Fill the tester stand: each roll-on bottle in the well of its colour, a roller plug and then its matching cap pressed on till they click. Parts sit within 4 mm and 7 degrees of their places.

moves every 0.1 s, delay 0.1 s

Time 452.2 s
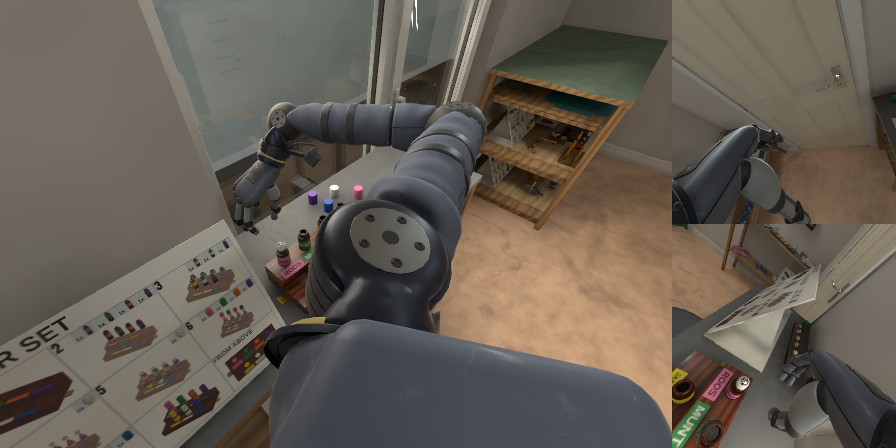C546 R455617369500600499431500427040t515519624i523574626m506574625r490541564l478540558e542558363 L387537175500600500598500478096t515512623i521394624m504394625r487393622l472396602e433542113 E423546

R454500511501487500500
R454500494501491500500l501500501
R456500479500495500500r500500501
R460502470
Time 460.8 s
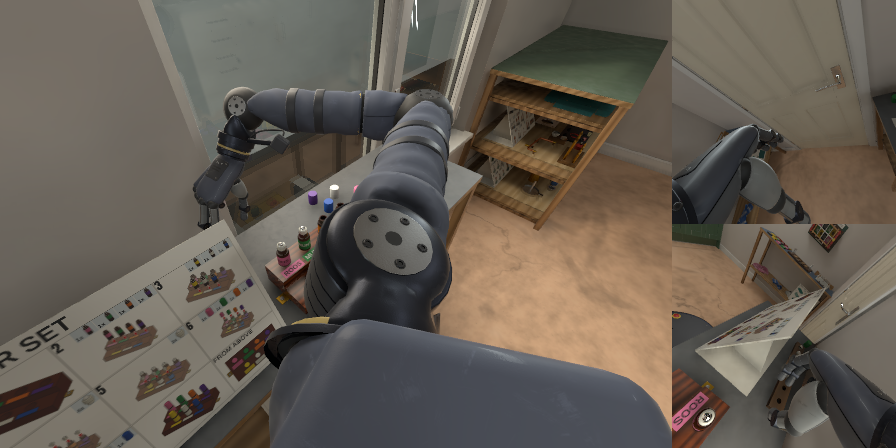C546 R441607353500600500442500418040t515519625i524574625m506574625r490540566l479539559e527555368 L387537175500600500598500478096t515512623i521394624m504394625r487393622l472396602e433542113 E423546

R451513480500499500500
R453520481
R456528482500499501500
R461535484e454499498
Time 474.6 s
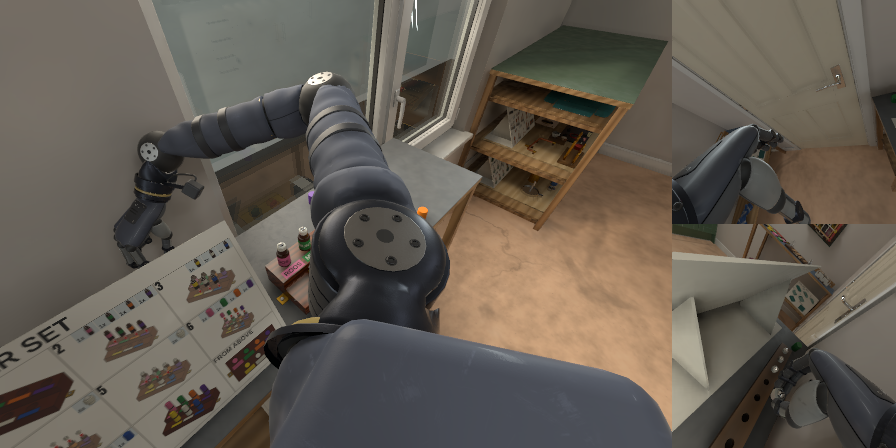C546 R413618346500600500443500418011t515533624i523559625m507559625r491540558l479540553e501552370 L387538175500600500598500478096t515512623i521394624m504394625r487393622l472396602e433542113 E423546

R537490540r499501498l500501498
R538496540500501499500
R539499539
R541500537500501499500r500502499l500501500
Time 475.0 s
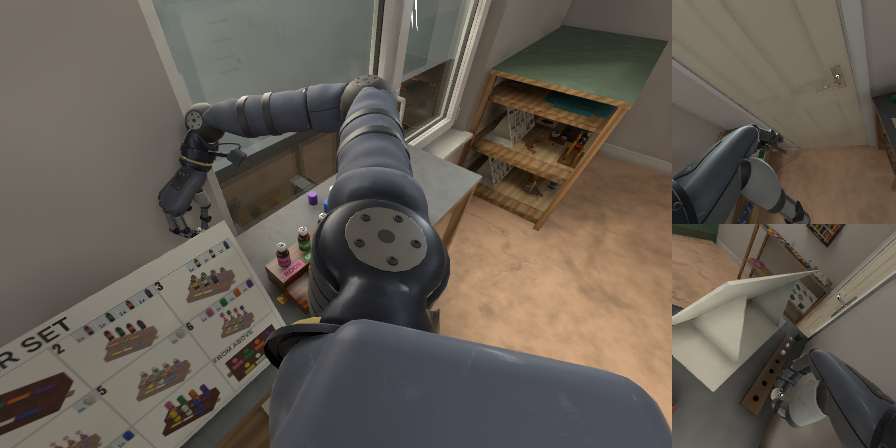C546 R427615361500600500442500418011t515533624i523559625m507559625r490541556l478541551e513553370 L387538175500600500598500478096t515512623i521394624m504394625r487393622l472396602e433542113 E423546

R543500536500502500500
R545500533500506500500e536508491
R547500530500509499500e539511488
R549500525500511499500e541512486
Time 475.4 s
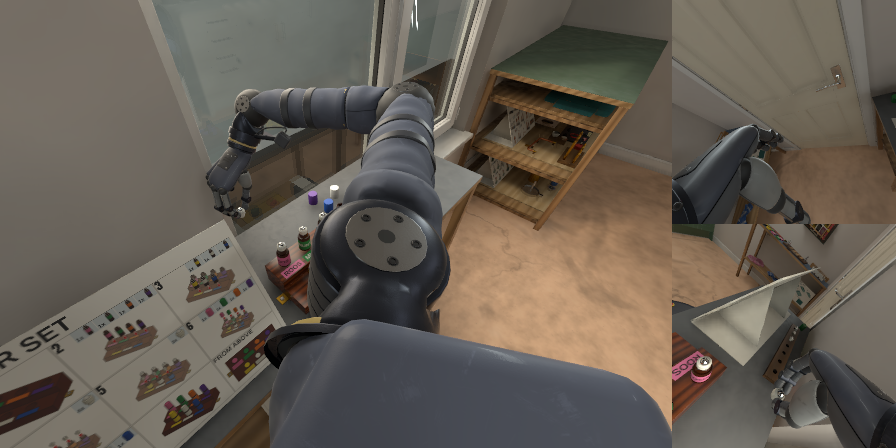C546 R449615377500600500436500423011t515533624i523559625m507559625r490543556l478542551e533556366 L387537175500600500598500478096t515512623i521394624m504394625r487393622l472396602e433542113 E423546

R550500522500511500500
R552501518500511500500m498489495
R553500516500512499500
R554500514500512499500
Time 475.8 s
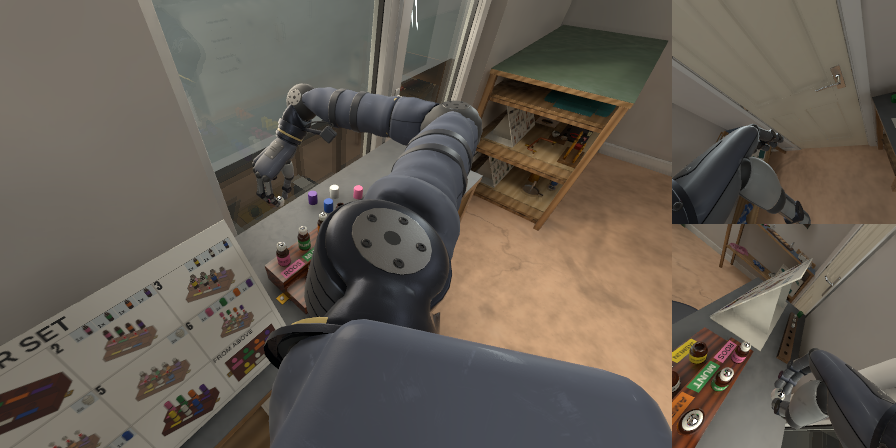C546 R469615385499600500425499434011t515533624i523559625m506558625r490543556l478542551e546560360 L387537175500600500598500478096t515512623i521394624m504394625r487393622l472396602e433542113 E423546

R554499512500511500500e534509475
R553500511500511500500
R550502510500510499500
R542506508500509499500
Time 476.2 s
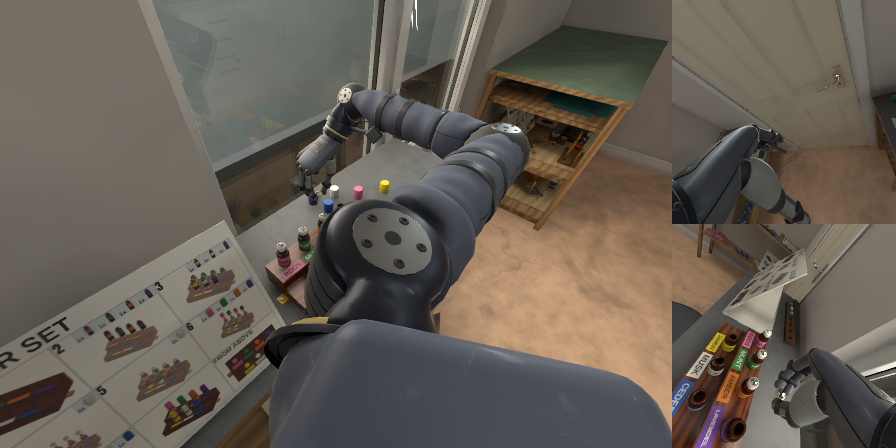C546 R492616390499600500415499448011t515533624i523559625m505558625r490543556l478542551e561563350 L387538175500600500598500478096t515512623i521394624m504394625r487393622l472396602e433542113 E423546

R530508506500507500500
R516508504
R505507502500501499500
R500505500
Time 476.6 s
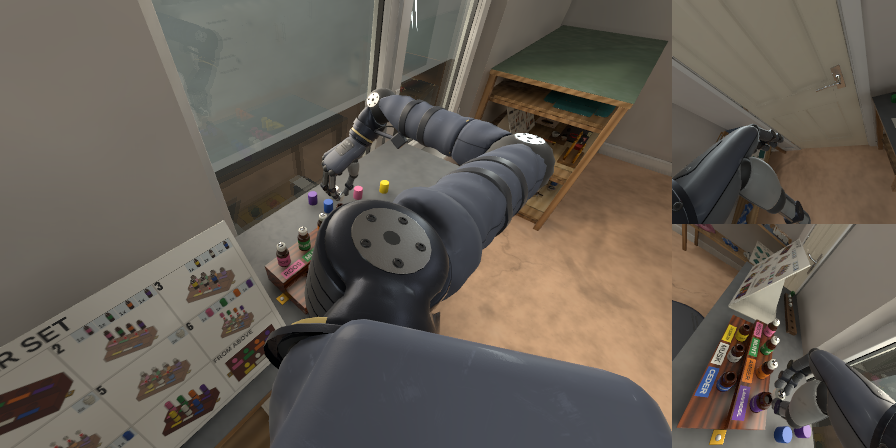C546 R503619393499600500411499455011t515533624i523559625m505558625r490543556l478542551e567564344 L387538175500600500598500478096t515512623i521394624m504394625r487393622l472396602e433542113 E423546

hold
hold
Rt500519494m501490495
hold
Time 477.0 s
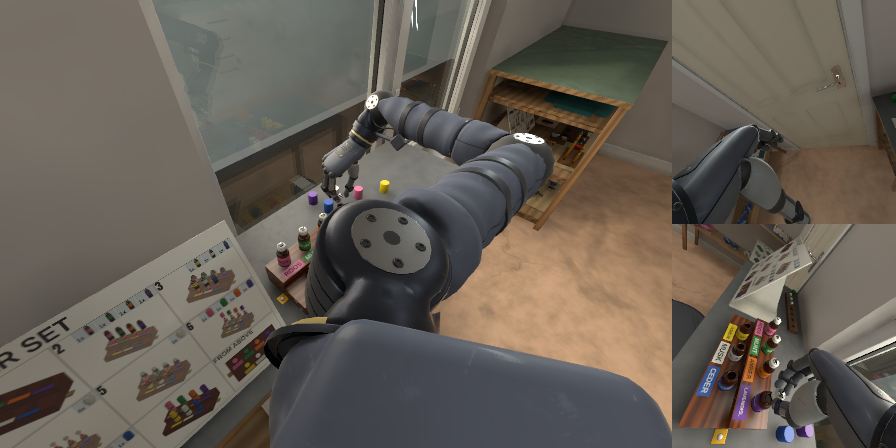C546 R503620393500600500411500455011t515533624i523559625m505558625r490543556l478542551e568564344 L387538175500600500598500478096t515512623i521394624m504394625r487393622l472396602e433542113 E423546

hold
R500505500t502528489i498487495m499486493
R501510500t503532486i498485494m499484491
R501512500
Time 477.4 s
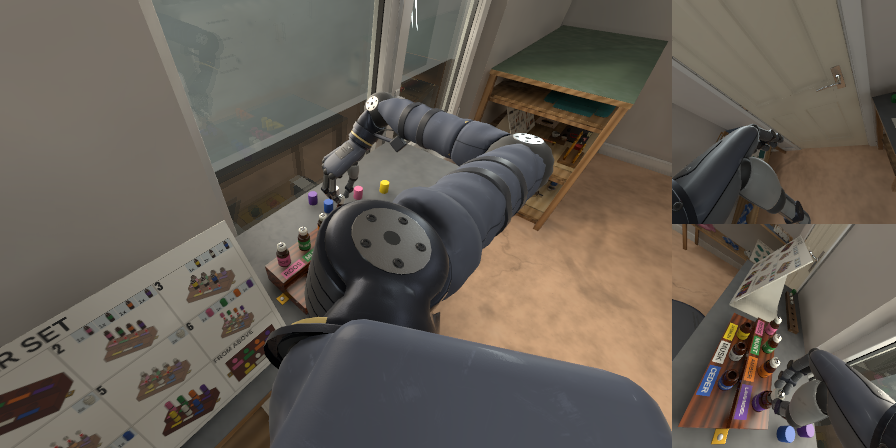C546 R503622393500600500411500455011t515533624i524559625m507558625r490543556l478542551e567565344 L387538175500600500598500478096t515512623i521394624m504394625r487393622l472396602e433542113 E423546

R500511500m498483491
R500511500i496487494m495481490
R500514500
R501518500t506531486i497487495
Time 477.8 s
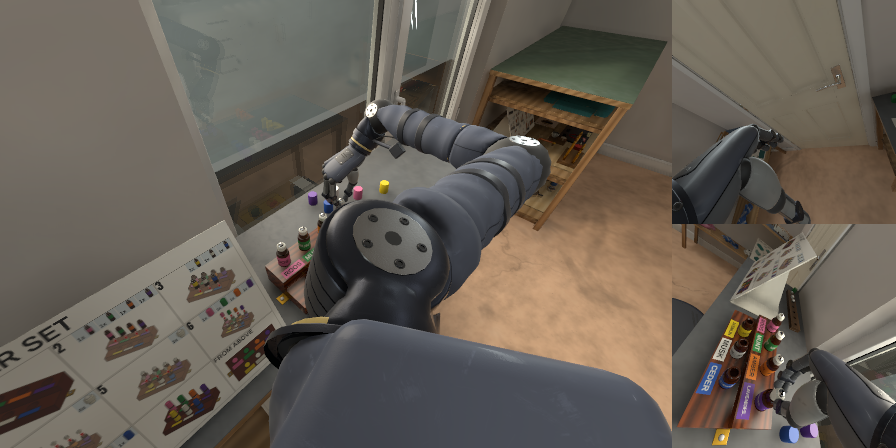C546 R502625393500600500411500455010t511533624i524557624m510559625r490543556l478542551e567566345 L387538175500600500598500478096t515512623i521394624m504394625r487393622l472396602e433542114 E423546

R502519501t507533485m495484492
R503514501
hold
hold
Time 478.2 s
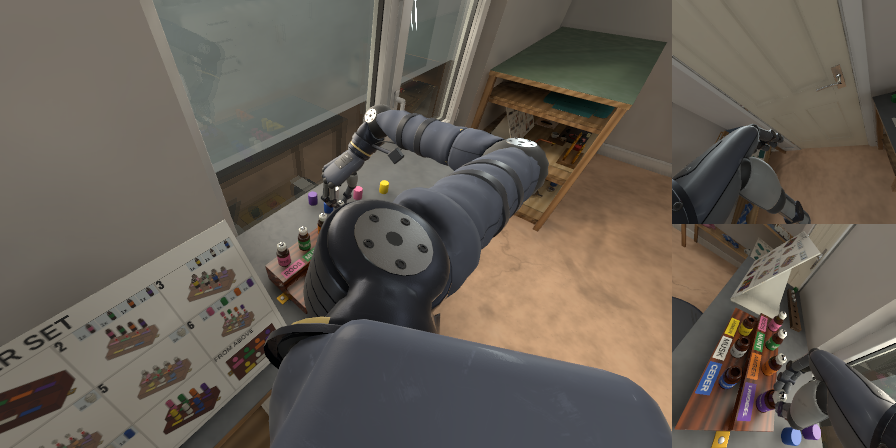C546 R502627393499600501411499455009t508532624i524554623m509558623r490543556l478542551e567566345 L387538175500600500598500478096t515512623i521394624m504394625r487393622l472396602e433542114 E423546

hold
R502509502t508527490i498493497m497489496
R503506502t503509498i499498499m499496499
R502504502t500499500i500501500m501500500
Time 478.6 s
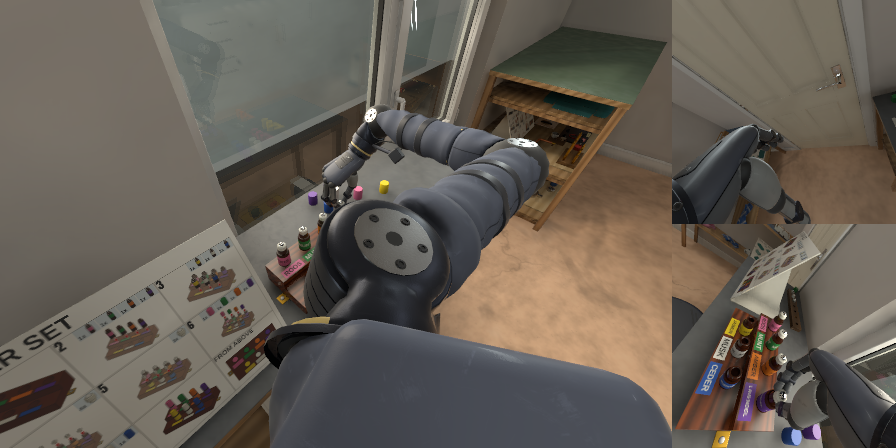C546 R502626393499600500411500455010t508532624i524555624m508558623r490543556l478542551e567566345 L387538175500600500598500478096t515512623i521394624m504394625r487393622l472396602e433542114 E423546

R501502502t500497500i500502500m501502500
R501500501t500497500i500503500m501503500
R501497500t500497500i500504500m501505501
R501487500t504490500i501514501m501516502r500500503l501498502
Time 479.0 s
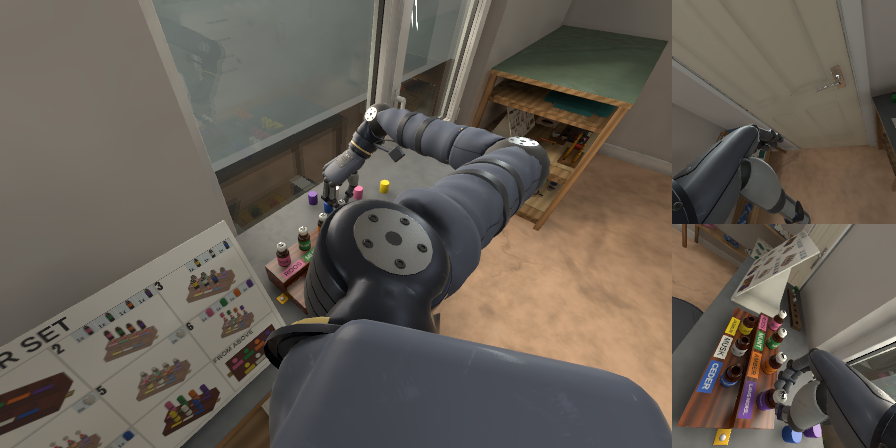C546 R503626392500600500411500455016t508528624i524559624m509559622r490543556l478542551e567566344 L387538175500600500598500478096t515512623i521394624m504394625r487393622l472396602e433542113 E423546

R497477498500499500500t505491500i501518501m498520502r500499504l500499503
R482479488500493500500t505494500i500514501m497513502r500498507l501498506
R466486478500487500500t503498500i499505501m498502501r500499504
R457493474500485500500r500501503l500500503
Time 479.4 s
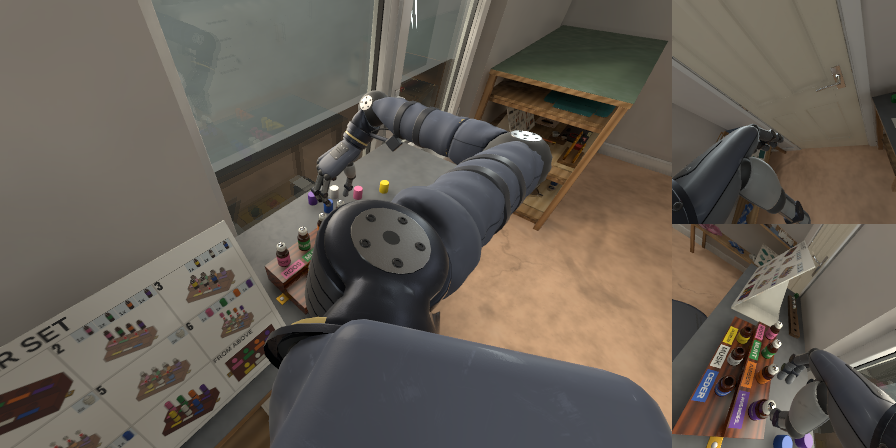C546 R496618388500600500416500446042t513519624i524576625m507577625r490541562l479539557e565563346 L387538175500600500598500478096t515512623i521394624m504394625r487393622l472396602e433542113 E423546

R455498472500484500500t501500500i499498500r500500502l500500502
R455500471500484500500i500499500e478500519
R456500471499484501500
R456500472499484501500r500499502l500500501
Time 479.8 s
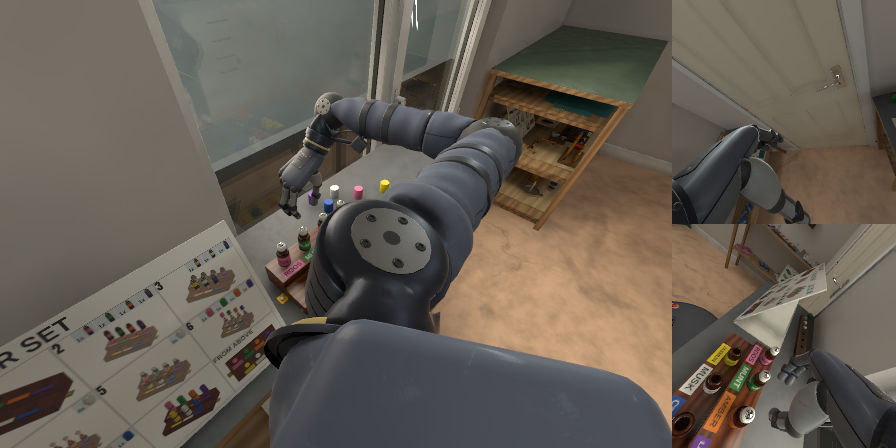C546 R479617377501600500429501430040t514519624i524574625m507574625r490541564l479539559e559562352 L387538175500600500598500478096t515512623i521394624m504394625r487393622l472396602e433542113 E423546

R455500472500484500500t501500500m499500500
R455500471500484500500
R456500471500485500500
R456500472500489501500
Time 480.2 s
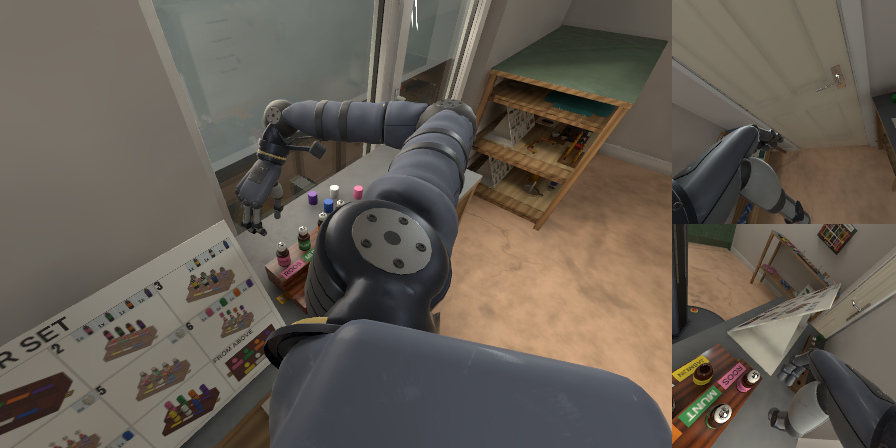C546 R457617363501600500450501414040t515519624i524574625m506574625r490540566l478539559e540558363 L387538175500600500598500478096t515512623i521394624m504394625r487393622l472396602e433542113 E423546

R456500472500494501500
R456500471
R456500471500499500500
R455500472500498500500
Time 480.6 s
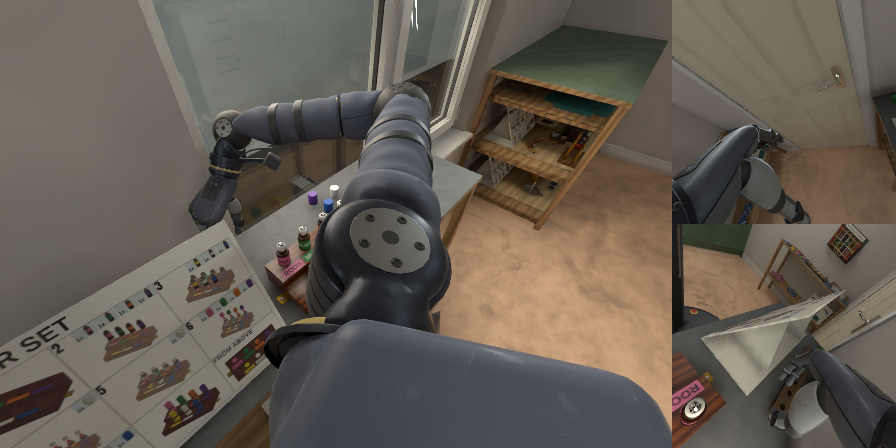C546 R438617351501600500455501411040t515519624i524574625m506574625r490540566l478539559e522555369 L387538175500600500598500478096t515512623i521394624m504394625r487393622l472396602e433542113 E423546

R455499472
R455499472499499501500
R456500472e453491498
R456502472500499501500
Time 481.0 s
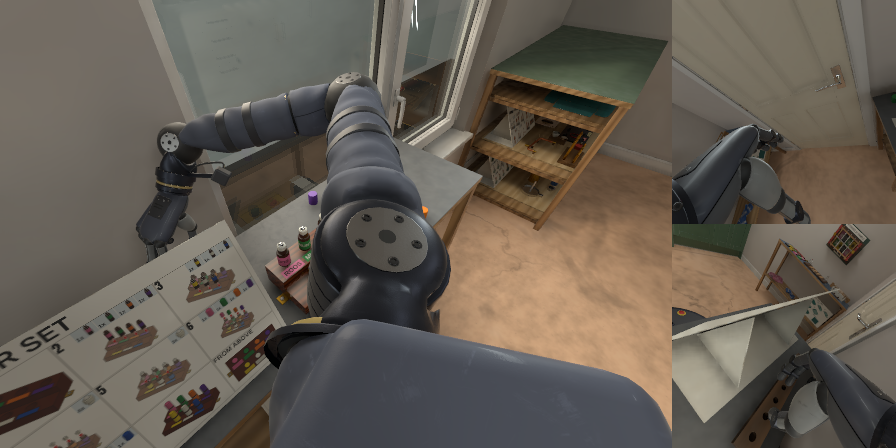C546 R418618338501600499457500410040t515519624i524574625m506574625r490540566l478539559e501551370 L387538175500600500598500478096t515512623i521394624m504394625r487393622l472396602e433542113 E423546

R456504472
R458512473500499500500
R461521475500498500500
R467530479e460509486
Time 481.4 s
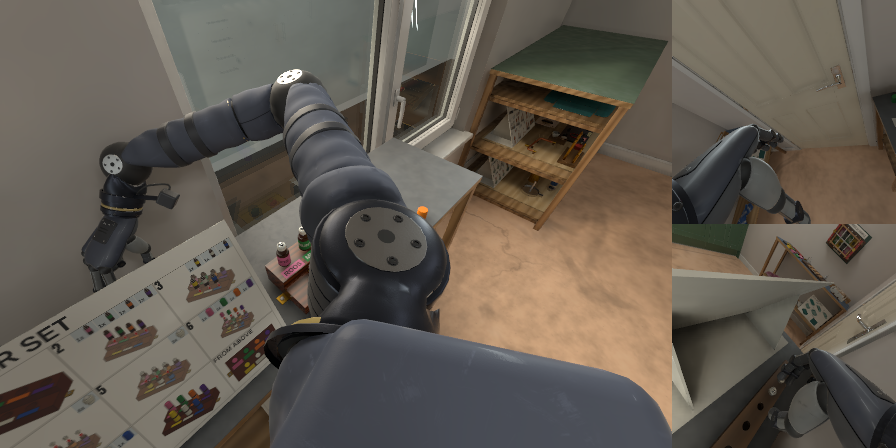C546 R400623327501600500459500409040t515519624i524574625m506574625r490540566l478539559e480552366 L387538175500600500598500478096t515512623i521394624m504394625r487393622l472396602e433542113 E423546

R474536483500499501500e467512486
R484535489
R493530495500499501500
R498519499
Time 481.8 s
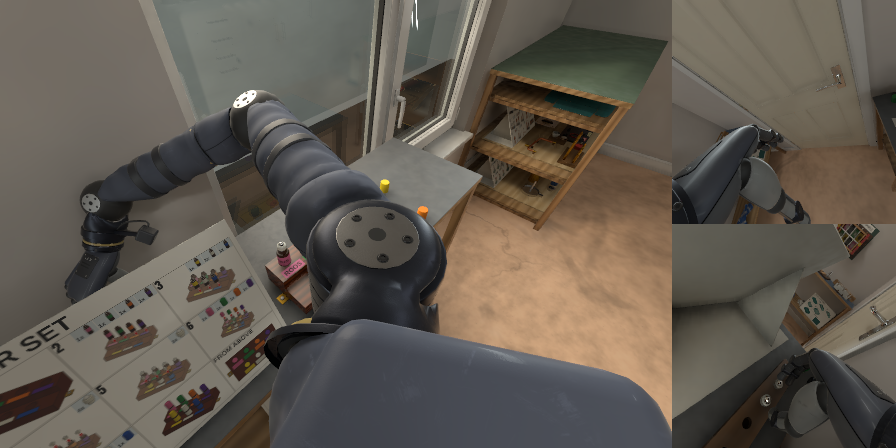C546 R392635321501600500460500408040t515519624i524574625m506574625r490540566l478539559e470556361 L387538175500600500598500478096t515512623i521394624m504394625r487393622l472396602e433542113 E423546

R500511501
hold
hold
hold
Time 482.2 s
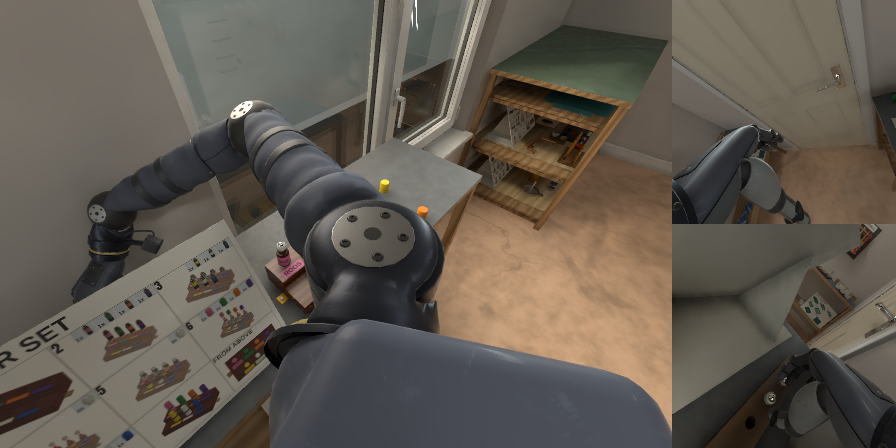C546 R392640322500600500460500408040t515519624i524574625m506574625r490540566l478539559e469559360 L387537175500600500598500478096t515512623i521394624m504394625r487393622l472396602e433542113 E423546

hold
hold
R500508500t500504500i500495500m500495500
R499516500
R499518500t500504500i500495500m500495500
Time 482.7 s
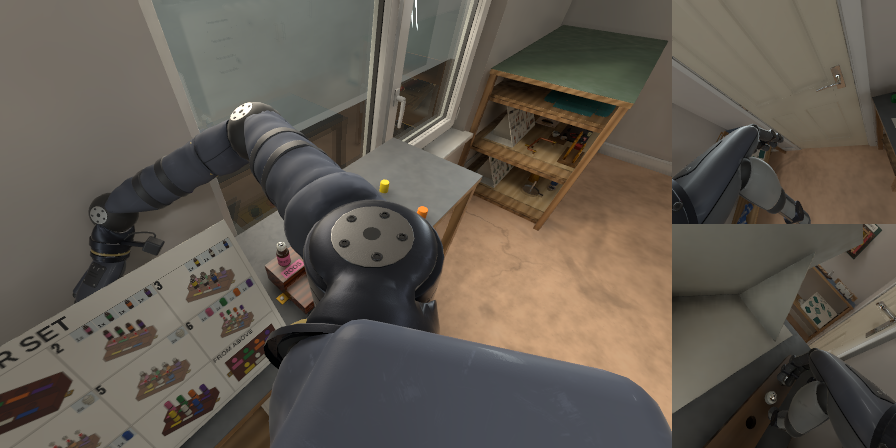C546 R392643321500600500461500408034t515522624i524571625m506571625r490540566l478539559e468561360 L387537175500600500598500478096t515512623i521394624m504394625r487393622l472396602e433542113 E423546

R499515500t500503500i500494500m500495500
R500510500t500503500i500495500m500495500
R500506500t500503500i500494500m500495500
Rt500503500i500494500m500495500
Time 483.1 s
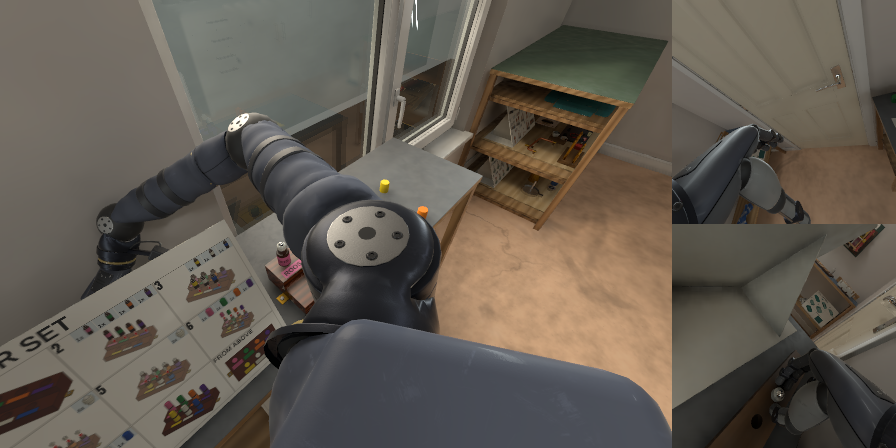C546 R392648322500600500460500408024t515525624i524564626m506564625r490540566l478539559e467564359 L387537175500600500598500478096t515512623i521394624m504394625r487393622l472396602e433542113 E423546

Rt500503500i500494500m500496500
Rt500504500i500494500m500495500
Rt500504500i500493499m500495500
Rt500504500i499493499m500495500
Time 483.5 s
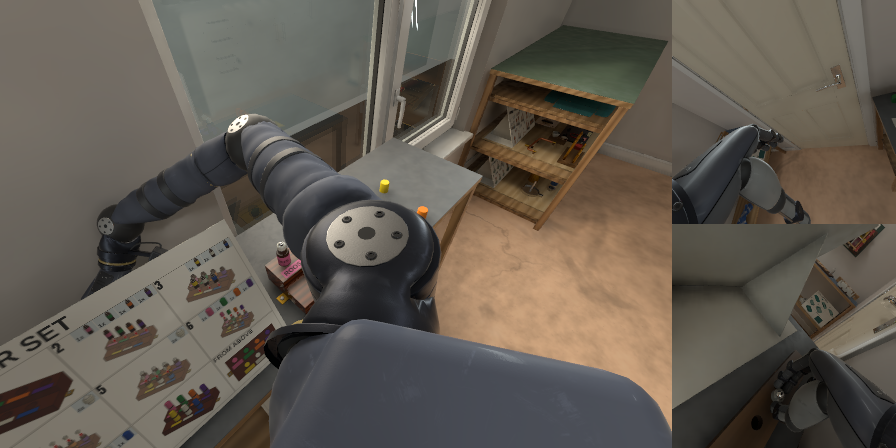C546 R391648321500600500460500408015t515529624i524558626m506558625r490540566l478539559e467564359 L387538175500600500598500478096t515512623i521394624m504394625r487393622l472396602e433542113 E423546

Rt500499500i499498499m500495500
Rt500502500i499498500m501500500
Rt501510498i499495498m500497498r500500499l501500499
Rt502517495i498491497m500494496r500500497l501500497
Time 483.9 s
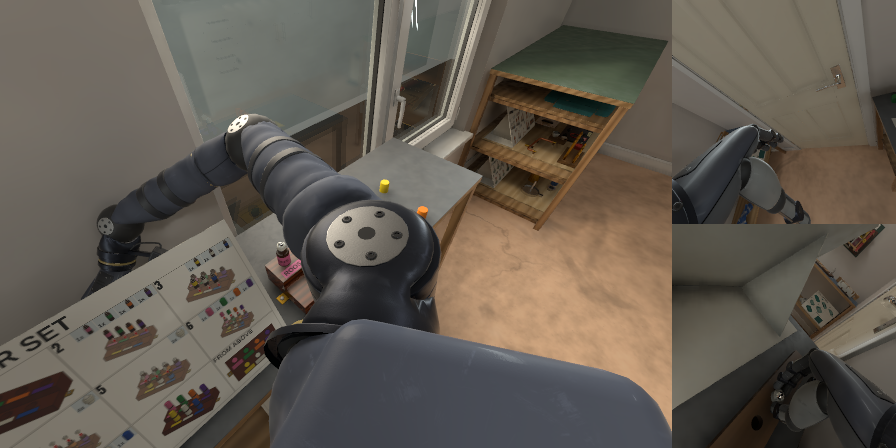C546 R391648321500600500460500408013t515529625i524557626m506557625r490540566l479539559e467564359 L387538175500600500598500478096t515512623i521394624m504394625r487393622l472396602e433542113 E423546

Rt502521493i498488495m499491495
Rr500500497
Rm499491496r500500497l500500498
Rt502520494l500500498
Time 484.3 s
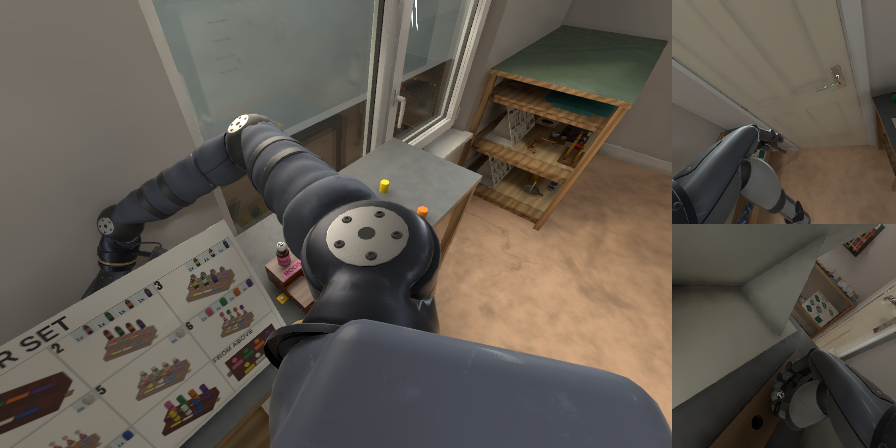C546 R391648321500600500460500408010t515531624i525556625m506556625r490540562l479540556e467564359 L387537175500600500598500478096t515512623i521394624m504394625r487393622l472396602e433542113 E423546

Rr500500497l501501498
Rr500500497l501501498
R500499500
R500489500t503520493r500501498l500500498e502491502
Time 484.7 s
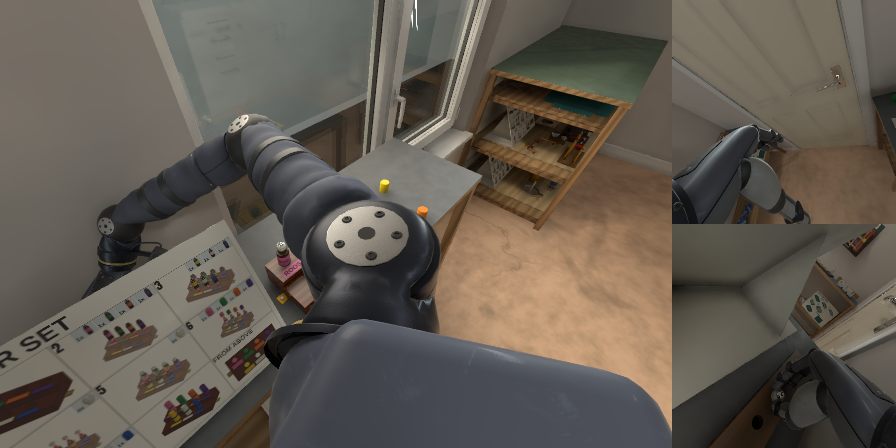C546 R392648321500600500460500408010t515531624i525556625m506556625r491540559l479541553e467564359 L387537175500600500598500478096t515512623i521394624m504394625r487393622l472396602e433542113 E423546

R501475500e503483504
R503459501e509476507
R506449502i496488496r499501499l500501499
R510445503
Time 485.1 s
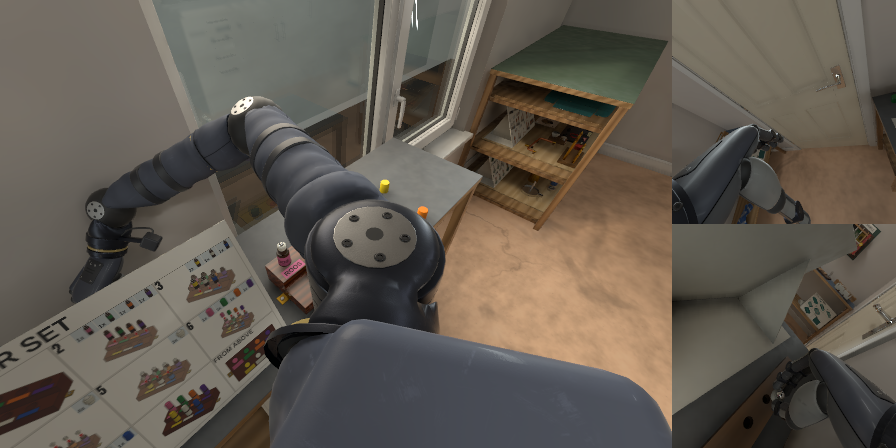C546 R393635322500600500460500408010t515531624i525556626m505556625r491541558l479540552e469558360 L387538175500600500598500478096t515512623i521394624m504394625r487393622l472396602e433542113 E423546

R513446504
R518447505i497487495r500501499l500501499e525477509
R522449506
R527451508500501499500
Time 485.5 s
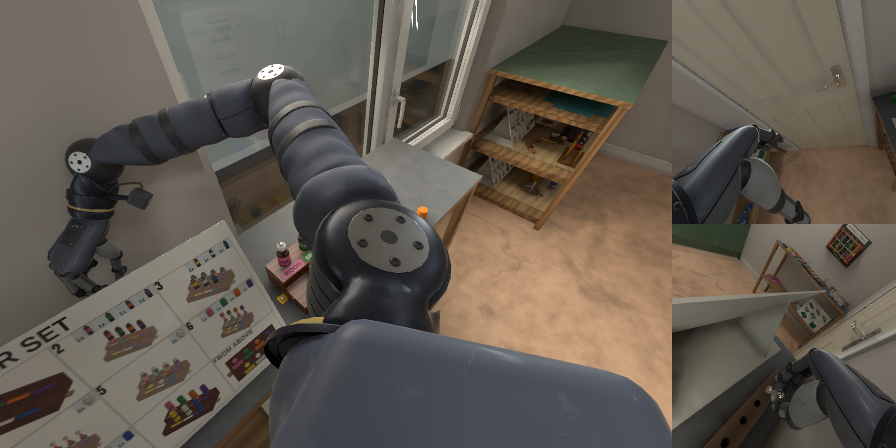C546 R400609324499600500460500408010t515531624i524557626m505556625r490542556l478542551e482546366 L387538175500600500598500478096t515512623i521394624m504394625r487393622l472396602e433542113 E423546

R531454509
R535457511
R538461512
R542466513
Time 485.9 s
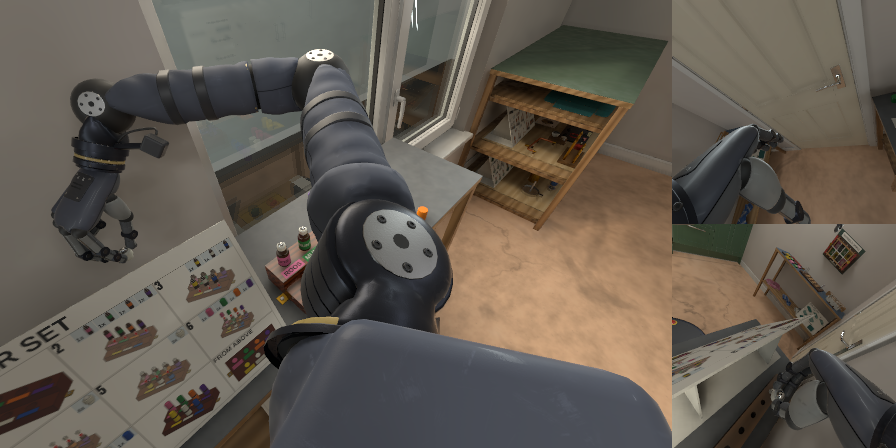C546 R413592328500600500459500409010t515531624i525557626m505556625r490542556l478542551e494544369 L387538175500600500598500478096t515512623i521394624m504394625r487393622l472396602e433542113 E423546

R545470513500501500500
R548475514500502500500
R551481515500502499500
R553488516500502499500
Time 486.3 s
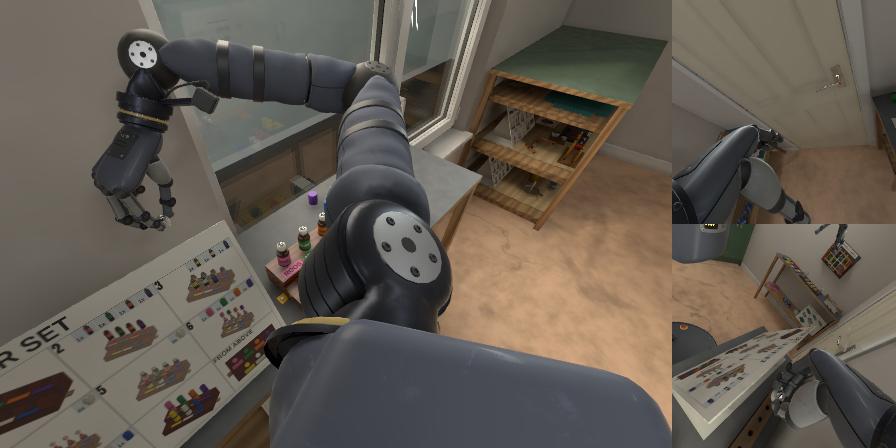C546 R435579335499600500457500410010t515531624i525557626m505556625r490542556l478542551e518551370 L387538175500600500598500478096t515512623i521394624m504394625r487393622l472396602e433542113 E423546

R553494516499503499500e545527490
R553502516499503499500e543533487
R553510516500502499500e544534482
R550519516500502499500e542532478
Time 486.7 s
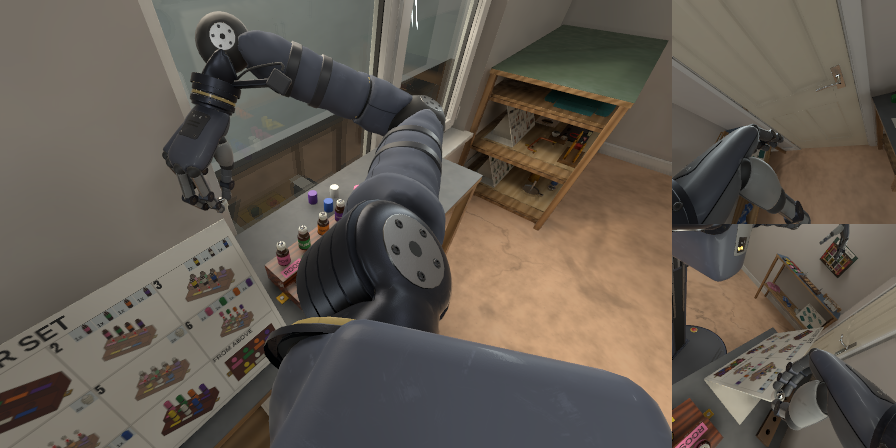C546 R458579342499600500453500412010t515531624i525557626m505556625r490542556l478542551e538564364 L387537175500600500598500478096t515512623i521394624m504394625r487393622l472396602e433542113 E423546

R547527514500503499500e540530474
R543535512500503499500e538528471
R538539512500502499500e535525469
R532544510500502499500e531521469
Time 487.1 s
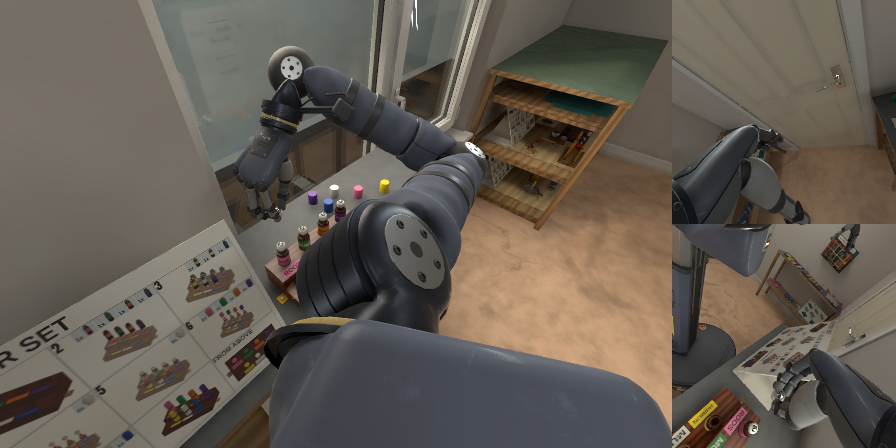C546 R477594347500600500450500414010t515531624i525557626m505556625r490542556l478542551e555577351 L387538175500600500598500478096t515512623i521394624m504394625r487393622l472396602e433542113 E423546

R526548508500503500500e527517470
R519551506500503500500
R514550504e519499481
R508542502501502500500e513495488
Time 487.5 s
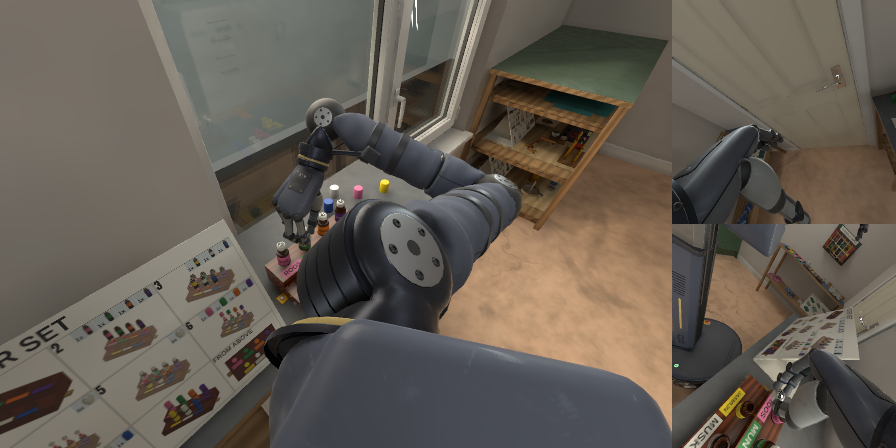C546 R486615350500600499447499415010t515531624i525557626m505556625r490542556l478542551e565581340 L387537175500600500598500478096t515512623i521394624m504394625r487393622l472396602e433542113 E423546

R504532501e506499493
R501521501500501500500e502503496
R500511500
R500504500
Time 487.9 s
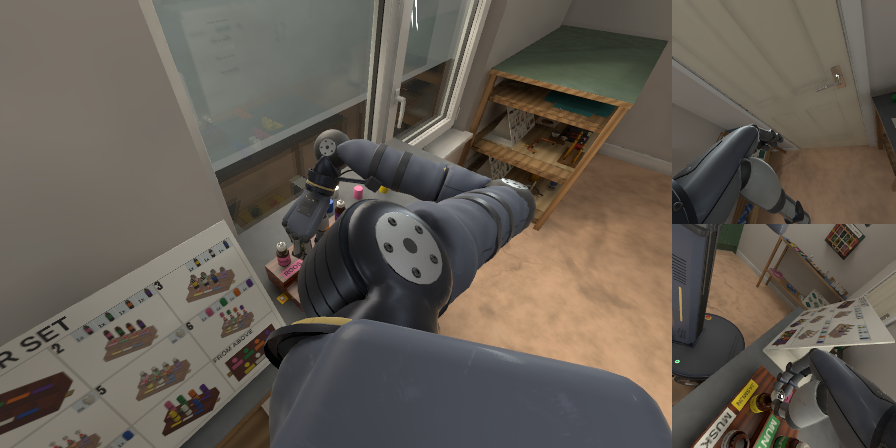C546 R487625350500600500445500416010t515531624i525557626m505556625r490542556l478542551e567581338 L387538175500600500598500478096t515512623i521394624m504394625r487393622l472396602e433542113 E423546

R500501500
hold
hold
R501504500t503523491i496485493m500490495r500501500
R501509501t504531487i495481491m500486493
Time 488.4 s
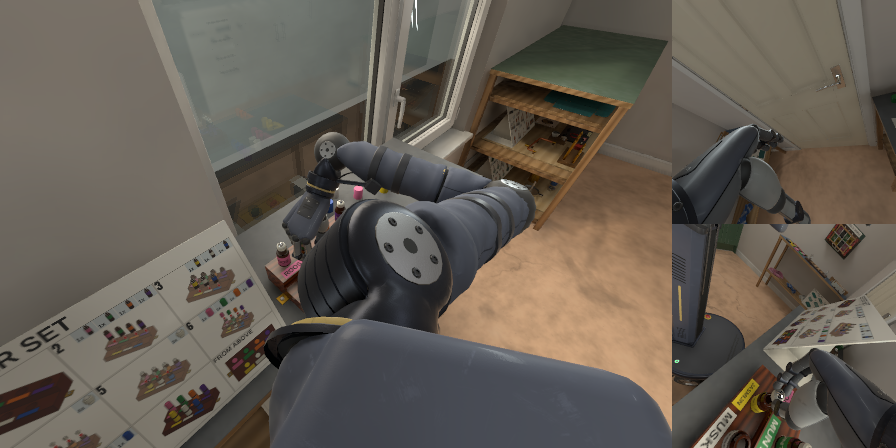C546 R487627350500600500445500416010t515531624i524556626m505556625r490542556l478542551e567581338 L387538175500600500598500478096t515512623i521394624m504394625r487393622l472396602e433542113 E423546

R501511501t504532486i495480491
R500511500m499485492
R500511500
R500512500
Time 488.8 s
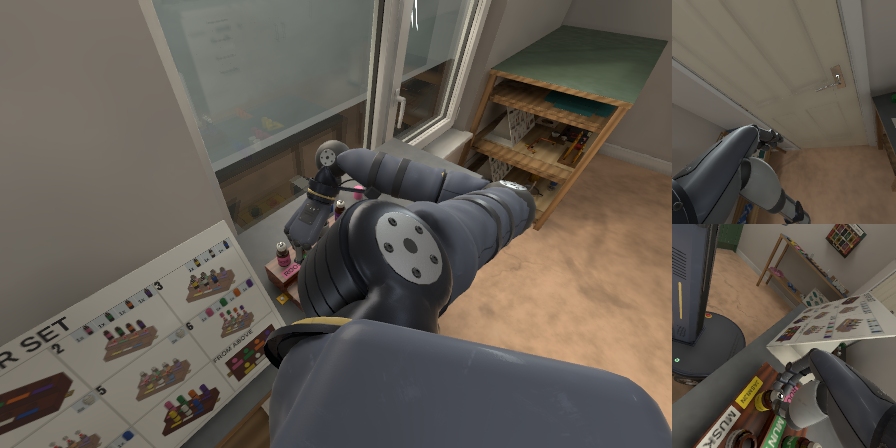C546 R487632351500600500445500416009t514532624i526555625m506556625r490543556l478542551e567582338 L387538175500600500598500478096t515512623i521394624m504394625r487393622l472396602e433542113 E423546

R500512500
R501514500e499506498
Rt505533486i494485493
R501513502
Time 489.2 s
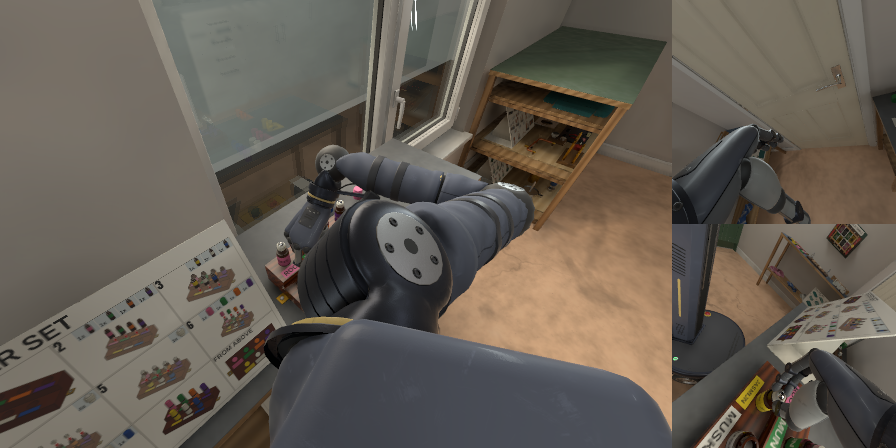C546 R487633351499600500445500416009t513530624i525553625m505555624r490543556l478542551e566583339 L387538175500600500598500478096t515512623i521394624m504394625r487393622l472396602e433542114 E423546

hold
hold
R501510502t504526490i497488495m501490495
R501506502t501509498i499496499m500496499
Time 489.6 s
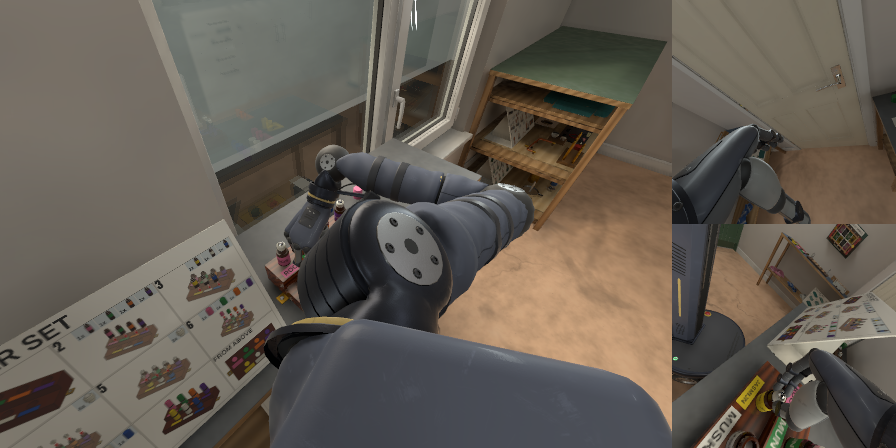C546 R487632351499600500445500416009t513530624i524554625m505555624r490543556l478542551e566583338 L387538175500600500598500478096t515512623i521394624m504394625r487393622l472396602e433542114 E423546

R501504502t500499500i500501500m500501500
R501502502t500498500i500502500m499502500
R501500501t500497500i500503500m500503500
R501497501t500496500i500503500m500504500
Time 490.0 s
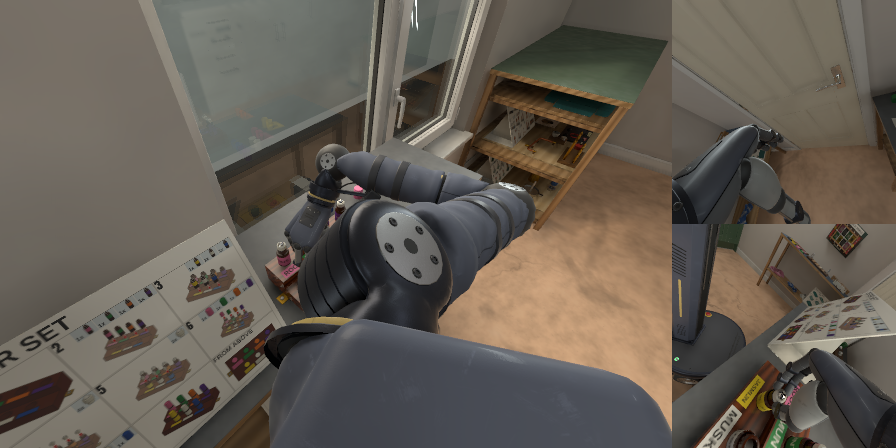C546 R487632350500600500445500416015t513528624i524557626m504558624r490543556l478542551e567582338 L387537175500600500598500478096t515512623i521394624m504394625r487393622l472396602e433542113 E423546

R500487500t501490500i501516499m500514501r500499502l500498504
R499475499i499517499m501515501r500498506l500499503e500496502
R497462499500499500500t502495500i499513500r500499504l501498506e497494506
R494453498500498500500l500500503e494492511
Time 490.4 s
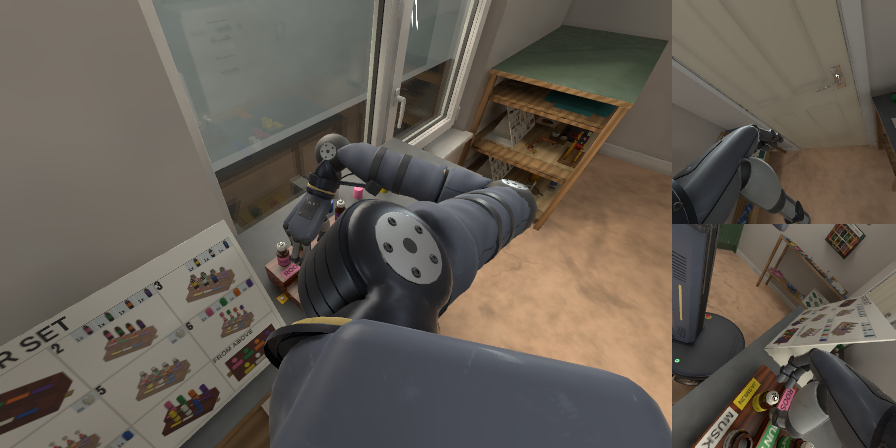C546 R487622350500600500445500416039t514519624i524574625m505572625r490541561l478540555e567581339 L387537175500600500598500478096t515512623i521394624m504394625r487393622l472396602e433542113 E423546

R488450496500497500500r500500502l500500503e489490517
R483450494500497499500l500500502e484490522
R476453491500497499500t500501500i500499500r500500502e477487527
R471456490r500500502e473484529
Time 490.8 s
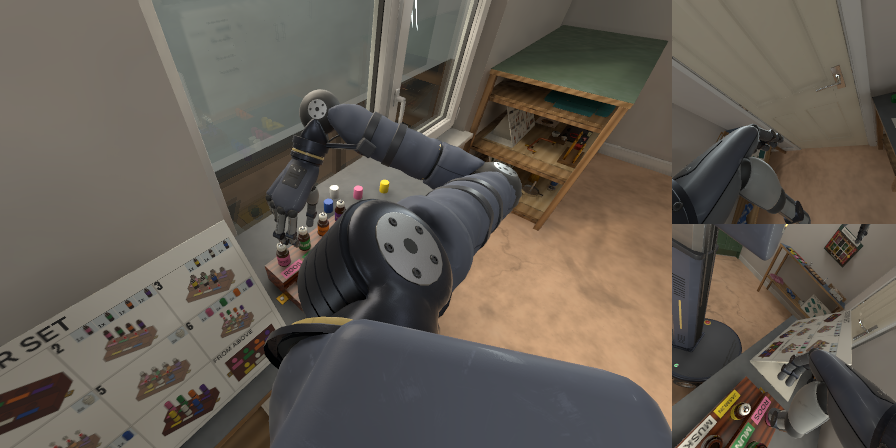C546 R481603348500600500449500414040t515519624i524575625m506574625r490541563l478540558e562577345 L387538175500600500598500478096t515512623i521394624m504394625r487393622l472396602e433542113 E423546

R466460488499498500500l500500501e469481530
R462465486499497500500r500500502e464479530
R458471485500497500500l500499501e461477528
R455476484500498500500r500499501
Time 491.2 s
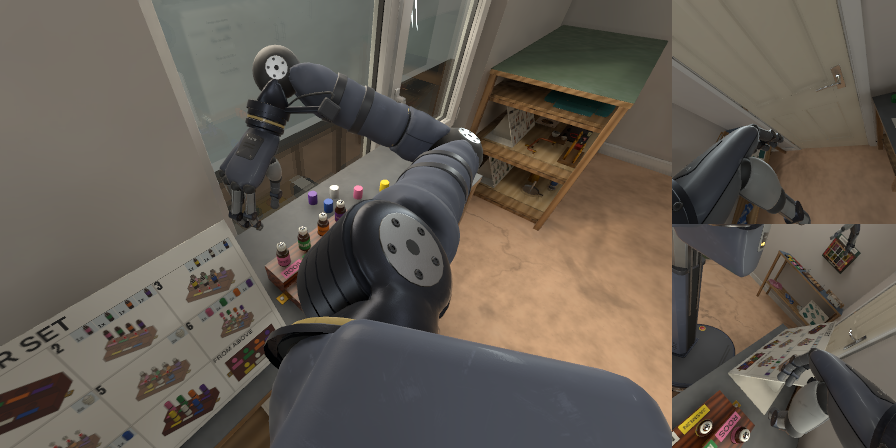C546 R464586342501600500452500412039t515520624i524574625m506574625r490541565l478540559e544567360 L387538175500600500598500478096t515512623i521394624m504394625r487393622l472396602e433542113 E423546

R453482483500498501500r500499501l501499501
R452487482500497501500
R451494482500497500500
R450500482500498500500
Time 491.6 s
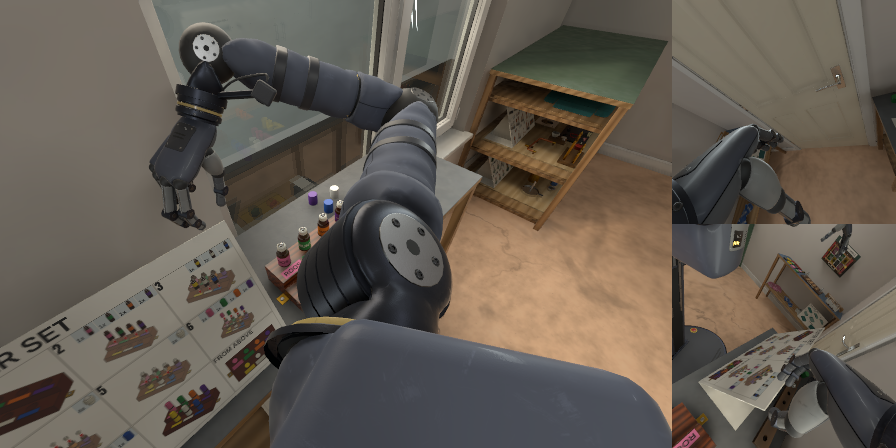C546 R443580334501600500456501410039t515520624i524574625m506574625r490540566l479539560e524554369 L387538175500600500598500478096t515512623i521394624m504394625r487393622l472396602e433542113 E423546

R450505482500498501500
R450510483500497501500
R452515483
R453520483500499501500
